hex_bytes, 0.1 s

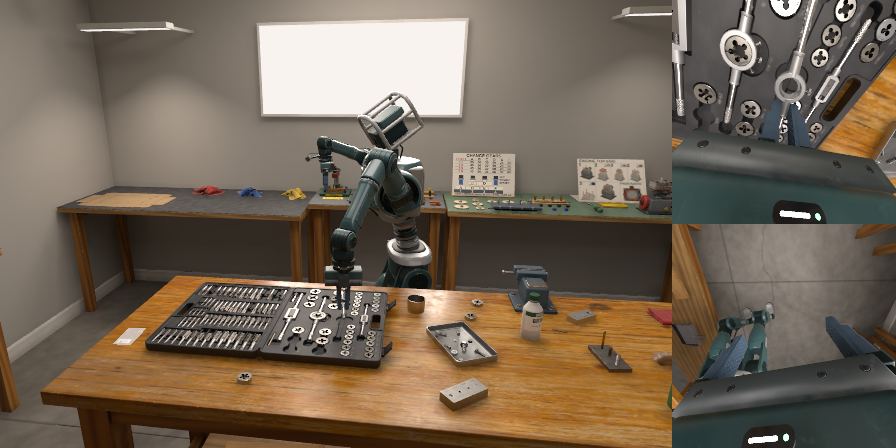R -56 516 2353, 0 100 -1, -7 1 100, 110. L 18 665 1334, -1 100 0, 100 1 2, 11. Base. Camera 756, 0 29 96, 100 1 0

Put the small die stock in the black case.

8008008008008008000008017EE83B80D7EE87BFFF800800800
